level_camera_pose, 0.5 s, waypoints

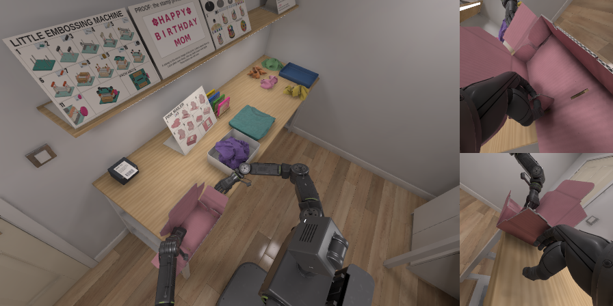R 83 1111 601, -32 92 -21, -76 -38 -53, 46, tips 13 10 104, 18 68 105, 3 68 105, -10 70 102, -23 71 92. L -119 1132 351, -17 98 7, -36 0 -93, 0, tips 15 -34 89, 16 -46 91, 5 -38 53, -9 -36 47, -18 -35 43. Base. Camera 1169, 9 77 63, 99 -12 0
R521778400468592479424462447046t500500500i500500500m500500500r500500500l500500500 L470783338483598507464500407000t500500500i500500500m500500500r500500500l500500500 B500500500

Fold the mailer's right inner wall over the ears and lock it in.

R510768386471592473432461438046m500501500 L470785337483598506464500407000t502485492i504515490m500501501
